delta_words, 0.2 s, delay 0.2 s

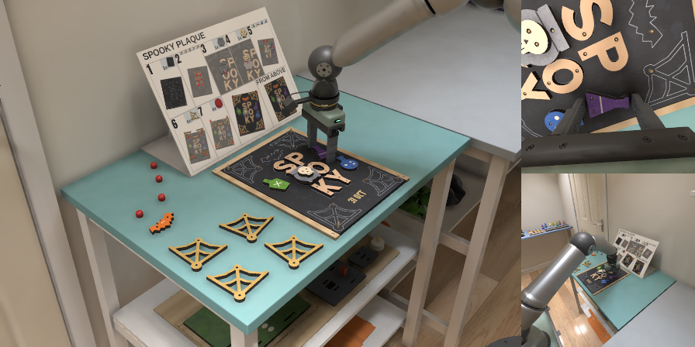R 136 716 1150, 0 100 0, -49 0 87, 68. Base. Camera 1537, -1 56 83, 100 1 0

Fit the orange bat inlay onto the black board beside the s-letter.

R left 2 up 20 away 2 cw 1 B500500500
